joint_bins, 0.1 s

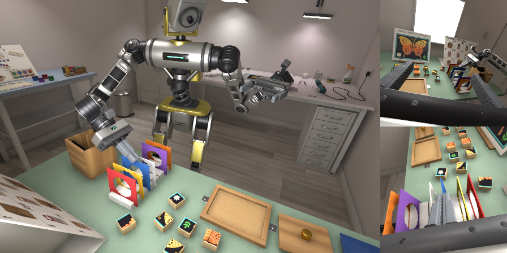R joints 44 21 -41 86 -104 68 -40, 518 5 126, 16 76 -63, 98 -21 0, 1. L joints -31 16 75 139 -61 74 -42, 261 350 300, 86 -51 -7, -51 -86 3, 110. Torso joints 397. Base. Camera 943 281 501, -86 -21 -47, -26 97 5

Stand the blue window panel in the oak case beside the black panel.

135 129 129 132 130 133 136 0 128 128 128 128 128 128 128 255 128 128 128 128
